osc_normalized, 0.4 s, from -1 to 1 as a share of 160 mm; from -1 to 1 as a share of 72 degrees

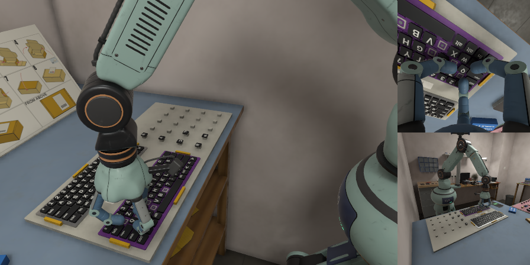R 435 212 16, 0 0 -100, -3 100 0, 25, tips 0 -21 132, 18 10 133, -18 10 133. Base. Camera 180 513 435, 31 -80 -52, -94 -35 -2

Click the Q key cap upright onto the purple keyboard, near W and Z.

[-0.016, -0.012, 0.032, -0.006, 0.012, 0.000, 0.63, 0.000, 0.000, 0.000, 0.000, 0.000, 0.000, 0.000, 0.000, 0.000, 0.000, 0.000, 0.000]
